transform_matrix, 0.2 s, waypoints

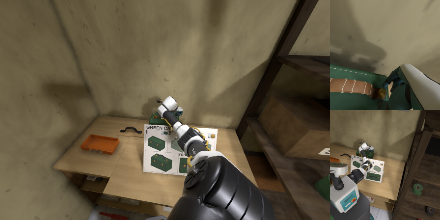R 407 -716 946, 1 0 -100, 3 -100 0, 14, tips 15 26 124, 15 68 125, 7 42 72, -10 40 65, -22 39 58. Base. Head -54 37. Camera 42 -78 1568, 46 -65 -60, -81 -58 0
matrix: 0.999 0.034 0.009 0.407 0.034 -0.999 0.005 -0.716 0.009 -0.004 -1.000 0.946; gripper: 0.014; thumb: 0.015 0.026 0.124; index: 0.015 0.068 0.125; middle: 0.007 0.042 0.072; ring: -0.010 0.040 0.065; little: -0.022 0.039 0.058
base: 0.000 0.000 0.000
head: -0.951 0.641

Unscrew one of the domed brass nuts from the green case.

matrix: 0.979 -0.202 -0.002 0.408 -0.202 -0.979 0.003 -0.715 -0.002 -0.002 -1.000 0.945; index: 0.016 0.069 0.125; middle: 0.006 0.043 0.073; ring: -0.010 0.040 0.066; little: -0.021 0.039 0.059
head: -0.945 0.641
